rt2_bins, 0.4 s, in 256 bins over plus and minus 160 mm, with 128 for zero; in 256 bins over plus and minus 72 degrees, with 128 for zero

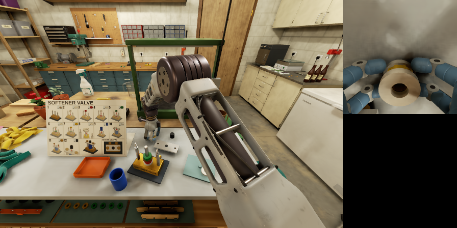R 876 305 -2, 0 1 -100, 95 -33 0, 30, tips 18 -24 130, 18 22 130, -18 21 130, -18 -22 130. Camera 288 190 551, 84 0 -54, 0 -100 0

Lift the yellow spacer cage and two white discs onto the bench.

0 126 128 166 128 128 128 156 128 122 128 128 135 128 128 136 128 128 119 128
